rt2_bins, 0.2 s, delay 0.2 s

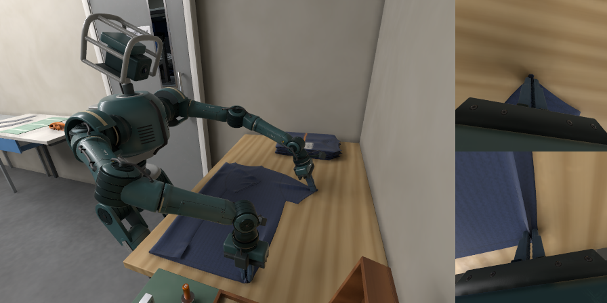R 573 -263 815, 1 1 -100, 100 -1 1, 6. L 711 241 817, 40 -4 -91, -11 -99 0, 4. Base. Camera 731 -698 1402, -37 84 -40, 92 38 -6

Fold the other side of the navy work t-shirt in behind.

0 127 127 132 128 127 128 240 125 128 140 128 128 128 241 128 128 128
